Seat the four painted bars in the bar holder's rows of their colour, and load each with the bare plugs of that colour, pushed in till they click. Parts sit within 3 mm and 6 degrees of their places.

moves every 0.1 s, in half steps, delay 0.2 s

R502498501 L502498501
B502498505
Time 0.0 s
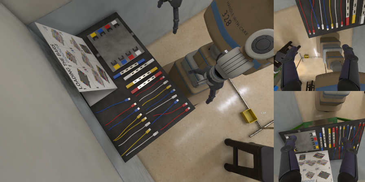C576 R527634371500600500541500409126t500426646i500574647e553561422 L562650297500600500459500591126t500575646i500426647e611570272

B507492519
L501498503 B514484536
B521477552
R498500506 B525473561
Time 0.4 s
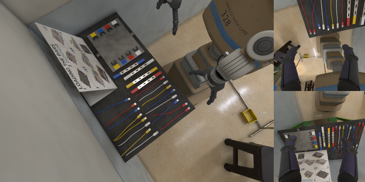C576 R525633368500600500544500410126t500426646i500574647e550561421 L562650295500600500456500590126t500575646i500426647e611570273

B527471566
B525473561
B521477552
B515484537
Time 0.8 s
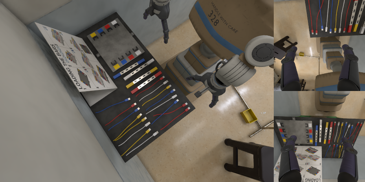C576 R511634354500600500561500421126t500426646i500574647e525561410 L562650290500600500439500579126t500575646i500426647e616570277

B507492519
hold
hold
R502498501
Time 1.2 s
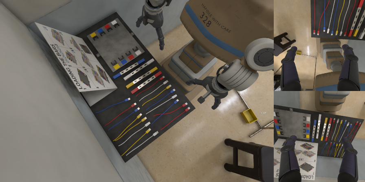C576 R508634348500600500566500425126t500426646i500574647e518561405 L563650288500600500434500575126t500575646i500426647e618570279

hold
hold
hold
hold
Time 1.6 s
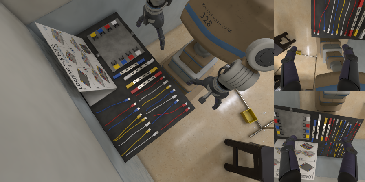C576 R508634348500600500566500425126t500426646i500574647e518561405 L563650288500600500434500575126t500575646i500426647e617570279

R504512495t500509500i500491500
R501532486499502502500t500512500i500488500
R501560471498504503500t500511500i500489500
R501582461498504503500t500508499i500490499
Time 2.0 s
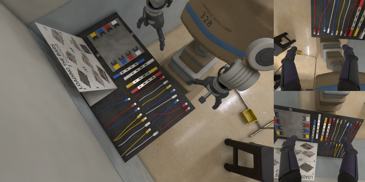C576 R508636347500600500566500425122t500430647i500569647e517561405 L563650288500600500434500575126t500575646i500426647e617570279

R503598452498504503500t500506500i500489500
R503600452495506504500t500506500i500489500
R504602451495506504500t500506500i500488500
R504602451494504505500t500507500i500489500e494560441
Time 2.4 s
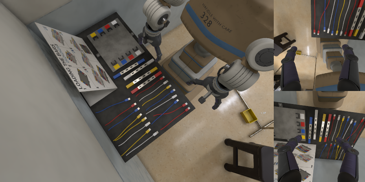C576 R508656337498600499563501423094t500442646i500553647e511573393 L563650288500600500434500575126t500575646i500426647e617570279

R502602450494504505500t500507500i500489500
R501600451495506504500t500508500i500488500
R501596458495506504500t500508500i500488500
R502594464t500508500i500488500
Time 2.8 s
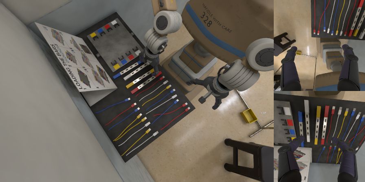C576 R508675328495600497561501421075t500450646i500542647e510582384 L563650288500600500434500575126t500575646i500426647e618570279

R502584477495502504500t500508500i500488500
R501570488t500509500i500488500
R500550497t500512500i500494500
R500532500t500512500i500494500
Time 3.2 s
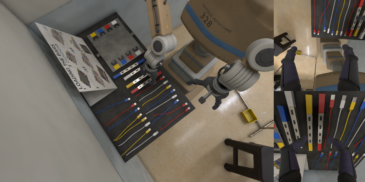C576 R508695321493600496559500419052t500460646i500528647e511597374 L563650287500600500434500575126t500575646i500426647e618570279

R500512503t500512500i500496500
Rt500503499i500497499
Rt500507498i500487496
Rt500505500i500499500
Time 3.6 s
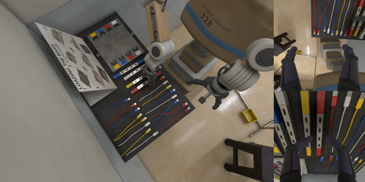C576 R508701320493600495559500419030t500474646i500521647e510603372 L563650288500600500434500575126t500575646i500426647e618570279

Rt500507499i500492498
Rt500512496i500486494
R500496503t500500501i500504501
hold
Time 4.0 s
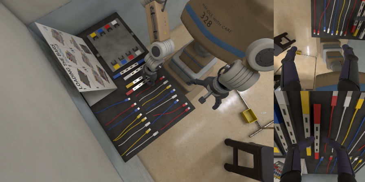C576 R508701320493600495559500419017t500480645i500514645e510603372 L563650288500600500434500575126t500575646i500426647e618570279

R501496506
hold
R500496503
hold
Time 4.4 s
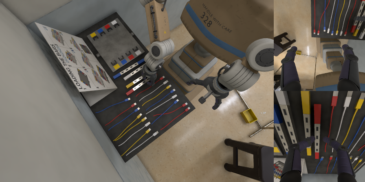C576 R508700321493600494559500419022t500480646i500519646e510602373 L563650288500600500434500575126t500575646i500426647e618570279

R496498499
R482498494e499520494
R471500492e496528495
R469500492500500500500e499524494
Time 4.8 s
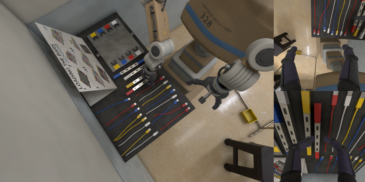C576 R506700320493600495559500419023t500480646i500519646e510604372 L563650288500600500434500575126t500575646i500426647e618570279

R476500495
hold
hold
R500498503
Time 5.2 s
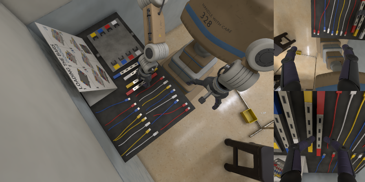C576 R502701318493600495559500419023t500480646i500519646e509606372 L563650288500600500434500575126t500575646i500426647e618570279

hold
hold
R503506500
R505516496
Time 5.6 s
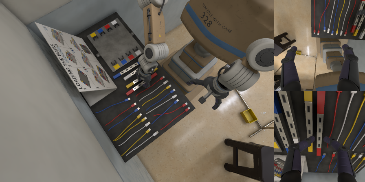C576 R501701318493600495559500419023t500480646i500519646e509607372 L563650288500600500434500575126t500575646i500426647e618570279

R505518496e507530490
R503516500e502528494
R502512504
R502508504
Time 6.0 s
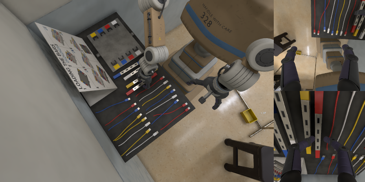C576 R502704317493600495559500419023t500480646i500519646e510610371 L563650288500600500434500575126t500575646i500426647e618570279

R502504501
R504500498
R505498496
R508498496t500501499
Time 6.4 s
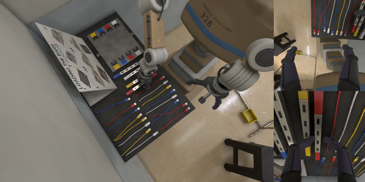C576 R502706317493600495559500419023t500479646i500519646e510612370 L563650288500600500434500575126t500575646i500426647e617570279

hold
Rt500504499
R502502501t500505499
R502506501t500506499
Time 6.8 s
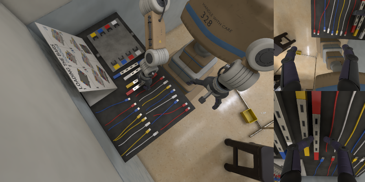C576 R503706316493600495559500419026t500476647i500519646e511612369 L563650288500600500434500575126t500575646i500426647e617570279

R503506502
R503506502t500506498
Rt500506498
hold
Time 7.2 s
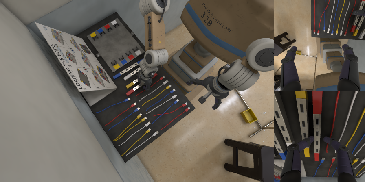C576 R502708316493600495559500419024t500478646i500519646e511613369 L563650288500600500434500575126t500575646i500426647e617570279

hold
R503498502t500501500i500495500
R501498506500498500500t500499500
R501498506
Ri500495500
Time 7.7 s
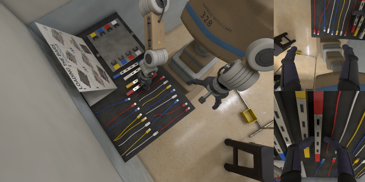C576 R502708316493600495559500419021t500480646i500518647e511613369 L563650288500600500434500575126t500575646i500426647e617570279

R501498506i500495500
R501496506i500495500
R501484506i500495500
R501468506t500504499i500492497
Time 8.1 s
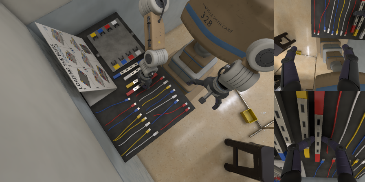C576 R502708317493600495559500420015t500480645i500512647e511613370 L563650287500600500434500575126t500575646i500426647e618570279

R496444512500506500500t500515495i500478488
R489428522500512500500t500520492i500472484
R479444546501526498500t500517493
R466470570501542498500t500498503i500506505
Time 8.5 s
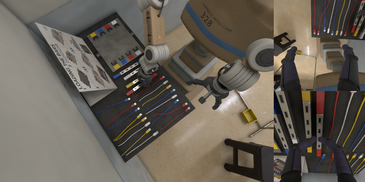C576 R502700318492600495557500418000t500487643i500500642e509609371 L563650288500600500434500575126t500575646i500426647e618570279

R460488582500550500500i500505506
R459492584500550500500t500500502e450492562
R460492582501548498500t500503501
R460492582501550498500t500504500
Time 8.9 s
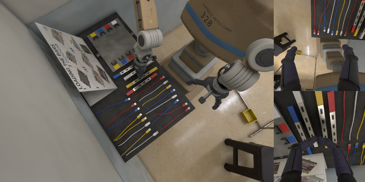C576 R494694332491600497530500405001t500486646i500503646e499604382 L563650288500600500434500575126t500575646i500426647e617570279

R461494580500548500500t500505500
R461496580502548501500t500505500e472492559
R461498580503548500500t500505500e480486555
R461498580501550498500t500503499i500496498e480492557
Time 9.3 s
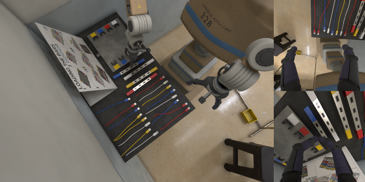C576 R486693349491600500495499400000t500490646i500505647e490603397 L563650288500600500434500575126t500575646i500426647e618570279

R462498579500550500500t500503498i500494497
R461498578502550501500i500494497
R459500579503548500500t500504498i500494497
R459500579500548500500
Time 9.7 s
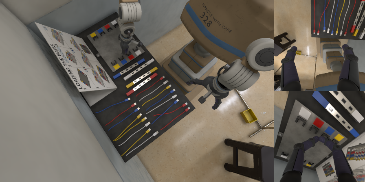C576 R477693366492600503459500409000t500492646i500505647e485601411 L563650288500600500434500575126t500575646i500426647e618570279

R461500580500548500500
R463504577502548501500
R470520562502538501500t500503499
R480538545502528501500e496520519
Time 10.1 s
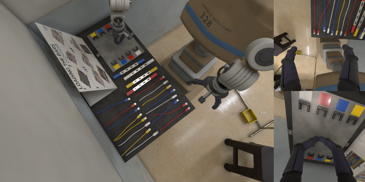C576 R468694383494600506430500429000t500492646i500505647e482603425 L563650288500600500434500575126t500575646i500426647e618570279

R490538525500516500500i500495498
R499524509
R504510501
Rt500503498
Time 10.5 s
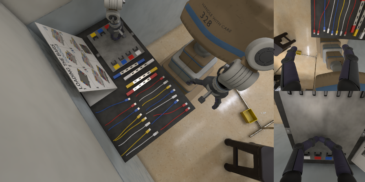C576 R464701391496600507418501442000t500492646i500505647e481607431 L563650288500600500434500575126t500575646i500426647e618570279

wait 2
Ri500496498
Rt500502499
R502496497
hold
Ri500496498
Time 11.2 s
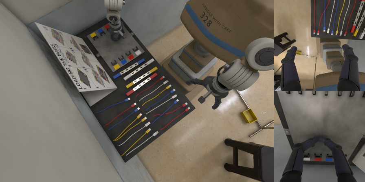C576 R464702391496600507419500442000t500491646i500505647e481608431 L563650288500600500434500575126t500575646i500426647e618570279

hold
hold
R504484501t500501499i500498498
R505470496502498501500t500495500i500506500
R513458482502488501500t500489500i500514500
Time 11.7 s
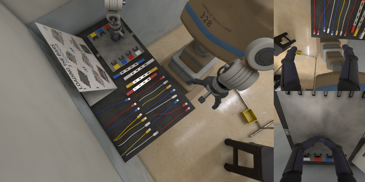C576 R464702390496600507419500442000t500491646i500504646e481608431 L563650288500600500434500575126t500575646i500426647e618570279

R523452462500476500500t500488501i500516501
R536464437500462500500
R545482419500450500500
R552492409500444500500t500499500i500502500e513488415
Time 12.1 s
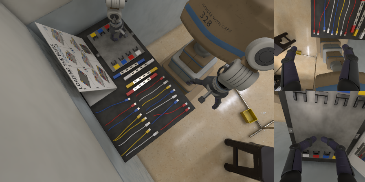C576 R466695386494600507424500435016t500482646i500515646e482604429 L563650288500600500434500575126t500575646i500426647e618570279

R552494409500444500500e517490416
R550496411500444500500t500501500e521492417
R550496411498442499500i500499500
R550498411498442499500
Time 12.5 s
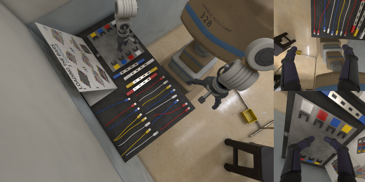C576 R477693366492600504459500409025t500478646i500521647e486601409 L563650288500600500434500575126t500575646i500426647e617570279

R552498409500442500500
R549500412500446500500
R549500412498446499500
R546502417497448500500e549502429
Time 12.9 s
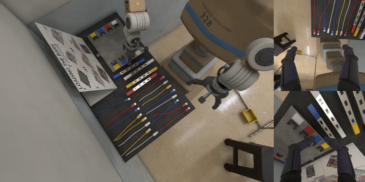C576 R487693346491600501499501400024t500479646i500520647e493601393 L563650288500600500434500575126t500575646i500426647e617570279

R546504417497448500500
R545504419499448502500
R541506423500450500500
R532518442498462499500
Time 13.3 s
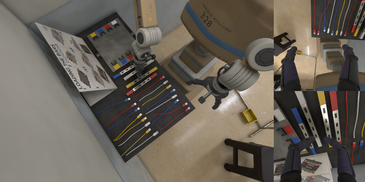C576 R495694330492600498532501405024t500479646i500520647e501601382 L563650288500600500434500575126t500575646i500426647e618570279

R522530464497476500500
R511528485497488500500
R502518497
R500508503
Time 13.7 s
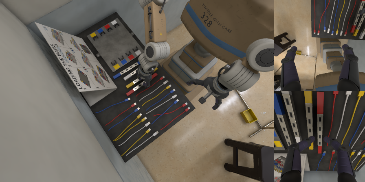C576 R502698317493600496558501418024t500479646i500520647e511606371 L563650287500600500434500575126t500575646i500426647e618570279

hold
hold
hold
hold
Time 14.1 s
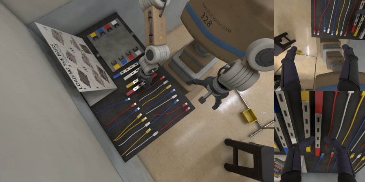C576 R502701316493600495559500419024t500479646i500520647e511608371 L563650288500600500434500575126t500575646i500426647e618570279

hold
R498498506
hold
R501498506
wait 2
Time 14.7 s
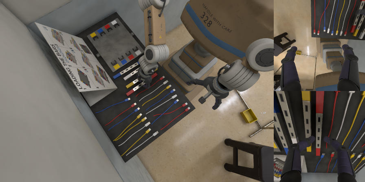C576 R502701317493600495559500419024t500479646i500520647e510608371 L563650288500600500434500575126t500575646i500426647e618570279

R500502503
R503508502
R503518502
R503524502
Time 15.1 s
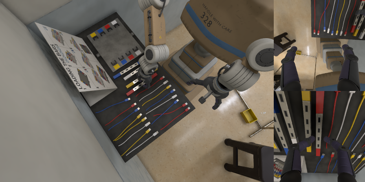C576 R502702317493600495559500419024t500479646i500520647e510608371 L563650288500600500434500575126t500575646i500426647e618570279

R503524502
R503516502
R503510502
R502504501499500502500
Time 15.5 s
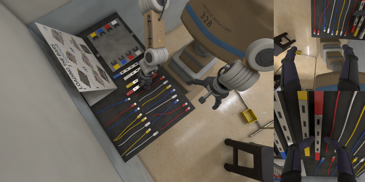C576 R503707317493600495559500419024t500479646i500520647e511611370 L563650288500600500434500575126t500575646i500426647e618570279

hold
hold
Ri500494500
hold
Ri500494500
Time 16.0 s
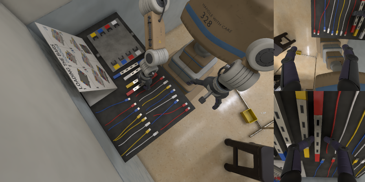C576 R503708317493600495559500419024t500479646i500520647e511613370 L563650288500600500434500575126t500575646i500426647e618570279

Ri500494500
Ri500494500
Ri500494500
Ri500494500
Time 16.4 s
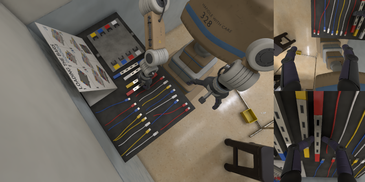C576 R503708317493600495559500419018t500479646i500513647e511613370 L563650288500600500434500575126t500575646i500426647e618570279

Rt500507498i500492496
Rt500517494i500478488
Rt500526488i500467478
Rt500528486i500464475
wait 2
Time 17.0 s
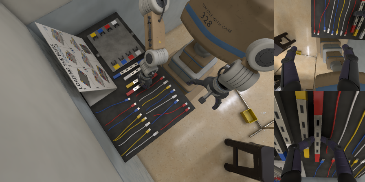C576 R503708317493600495559500419011t500481646i500509646e511613370 L563650288500600500434500575126t500575646i500426647e618570279

R502484504t500527487
R501466506
R496440509500506500500
R492422521500512500500
R477436548500526500500
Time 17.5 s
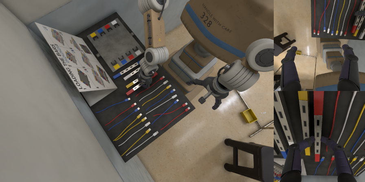C576 R502702317493600495558500419011t500481646i500509646e510609371 L563650287500600500434500575126t500575646i500426647e618570279

R464466570500542500500
R458484581501548498500
R458488581501550498500
R459490579503550500500
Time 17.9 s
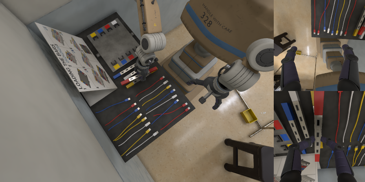C576 R496694329492600496535500406011t500481646i500509646e500603382 L563650288500600500434500575126t500575646i500426647e618570279

R460492582502550501500
R460492582500548500500e465494561
R458494581500548500500e473488557
R459494579503548500500e477492555
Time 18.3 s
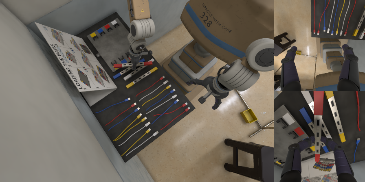C576 R488693344491600499503500400011t500481646i500509646e492603392 L563650288500600500434500575126t500575646i500426647e618570279

R459494579503550500500e476502560
R461494578500550500500e479506559
R458496581500550500500e481506563
R458498581500550500500e485504561
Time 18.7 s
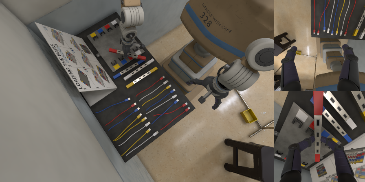C576 R479693361492600503468500405011t500481646i500509646e486601406 L563650288500600500434500575126t500575646i500426647e618570279

R459498579503548500500
R461496578502548501500
R462500576502548501500
R470518562500538500500
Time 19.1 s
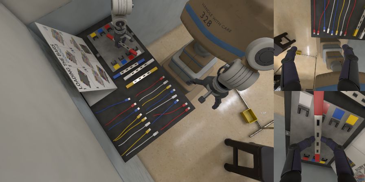C576 R469694378494600506436500423011t500481646i500509646e483602420 L563650288500600500434500575126t500575646i500426647e618570279

R479534546500528500500
R491534523502514501500
R499520504502504501500
R504508498
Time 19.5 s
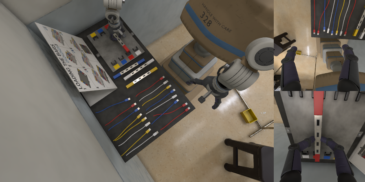C576 R463700390495600507419500441011t500481646i500509646e481607431 L563650288500600500434500575126t500575646i500426647e618570279

hold
hold
hold
hold
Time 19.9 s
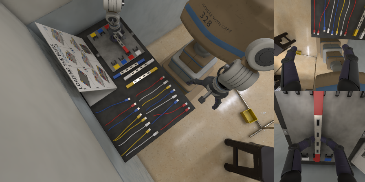C576 R463702390495600508419501442011t500481646i500509646e481609430 L563650288500600500434500575126t500575646i500426647e618570279

hold
R504492498
R505492496
hold
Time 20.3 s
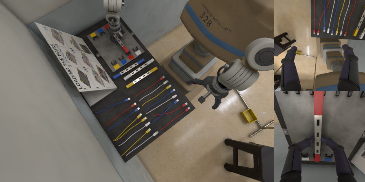C576 R463702390495600508419500442011t500481646i500509646e481609430 L563650288500600500434500575126t500575646i500426647e618570279

hold
hold
R504496501
R507498500
R509502501
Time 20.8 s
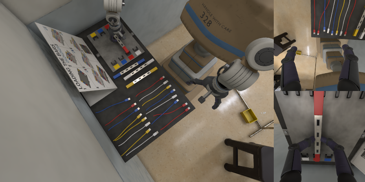C576 R463702389495600508419500442011t500481646i500509646e481609430 L563650288500600500434500575126t500575646i500426647e618570279

R507506500
R504508501
R503504500
hold
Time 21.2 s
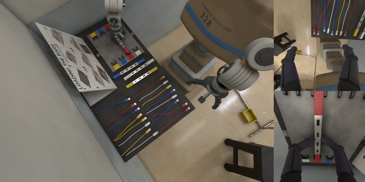C576 R464705389495600508419500442011t500481646i500509646e481610430 L563650288500600500434500575126t500575646i500426647e618570279

hold
R503498500t500514495i500480490
Rt500499500i500499500
Rt500498500i500502500
Rt500496500i500504500
